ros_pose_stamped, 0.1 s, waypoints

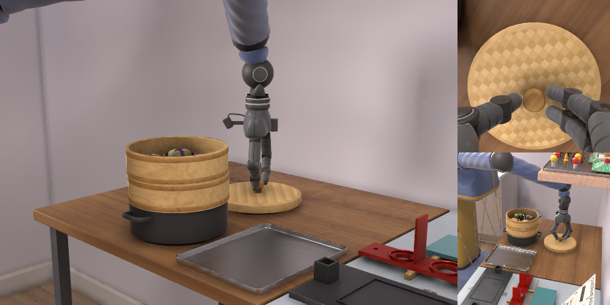R 848 -215 64, 0 0 -100, 74 67 0, 32, tips 0 -28 177, 15 26 178, -15 28 178. Base. Camera -120 -1376 471, 59 78 -22, 80 -60 -1
pose: {position: {x: 0.8484, y: -0.2153, z: 0.0637}, orientation: {x: 0.407, y: 0.913, z: -0.002, w: 0.000}}
gripper: {position: 0.0322}
thumb: {thumb_x: 0.0000, thumb_y: -0.0278, thumb_z: 0.1768}
index: {index_x: 0.0152, index_y: 0.0262, index_z: 0.1784}
middle: {middle_x: -0.0152, middle_y: 0.0277, middle_z: 0.1784}
base: {forward: 0.0000, left: 0.0000, turn_left: 0.000}

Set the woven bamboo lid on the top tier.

pose: {position: {x: 0.8487, y: -0.2159, z: 0.0590}, orientation: {x: 0.403, y: 0.915, z: 0.002, w: 0.000}}
gripper: {position: 0.0265}
thumb: {thumb_x: 0.0000, thumb_y: -0.0245, thumb_z: 0.1769}
index: {index_x: 0.0152, index_y: 0.0227, index_z: 0.1784}
middle: {middle_x: -0.0152, middle_y: 0.0257, middle_z: 0.1786}
base: {forward: 0.0003, left: 0.0007, turn_left: 0.000}
